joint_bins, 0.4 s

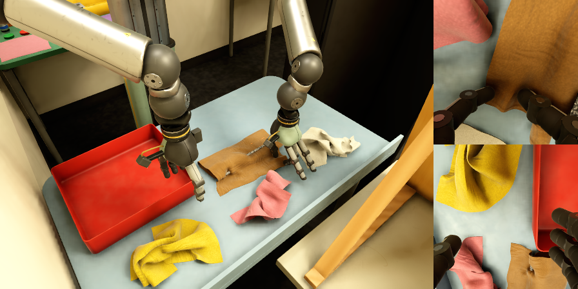R joints 74 38 -100 83 -64 -14 -47, 562 -238 142, 9 0 -100, -100 -1 -9, 95, tips 0 -57 145, 23 55 147, 0 55 147, -23 55 147. L joints 56 7 -85 39 -61 -22 120, 576 96 19, 2 0 -100, -100 -8 -2, 23, tips 0 21 145, 23 -101 130, 0 -19 147, -23 -102 129. Torso joints 915. Base. Camera 974 -440 714, -58 41 -70, 60 80 -2

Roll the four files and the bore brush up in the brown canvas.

128 128 128 128 128 128 128 193 128 128 128 128 128 128 128 128 128 128 128 128 128 128 128 129 128 128 129 20 128 124 128 128 128 128 128 132 128 128 128 128 128 128 128 128
